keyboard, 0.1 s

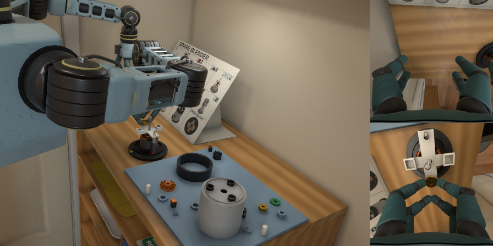R -88 480 993, -1 100 -1, -90 -1 -44, 17, tips 18 -17 130, 19 17 130, -19 6 128, -19 -6 128. L -171 417 1192, 0 100 -1, 52 -1 -85, 91, tips 18 53 131, 19 -54 131, -19 -53 131, -19 53 131. Base. Camera 577, 5 44 90, 99 -10 0

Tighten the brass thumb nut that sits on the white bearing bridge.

R> d4 e12 x15
